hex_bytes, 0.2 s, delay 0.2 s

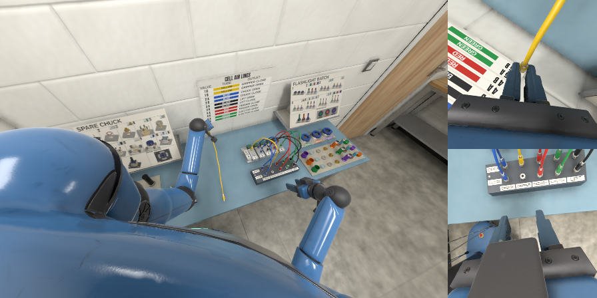R 341 699 278, -22 82 53, 92 0 38, 45. L -100 671 617, 8 77 63, -83 41 -39, 12. Base. Head 22 55. Camera 1733, 0 82 57, 100 0 0

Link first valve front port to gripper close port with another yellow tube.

80080080080080080085B84D70660D8D38BB68BFFF800800800800800
